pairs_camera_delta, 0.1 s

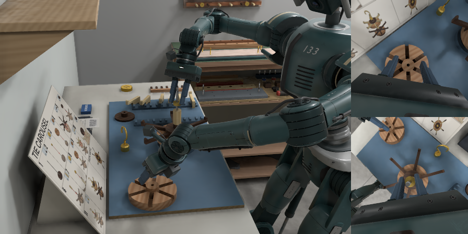R 5 -56 1389, -22 98 2, -90 -21 38, 27. L -67 165 1188, -42 54 74, 73 -29 62, 58. Base. Camera 756, 1 -90 -44

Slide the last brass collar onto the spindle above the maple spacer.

R: position x=+1 y=+17 z=+9 rotation rx=+0.0 ry=+0.0 rz=-0.1 grip=-27 | L: position x=+0 y=+0 z=+0 | base forward=+0 left=+0 turn_left=+0.0
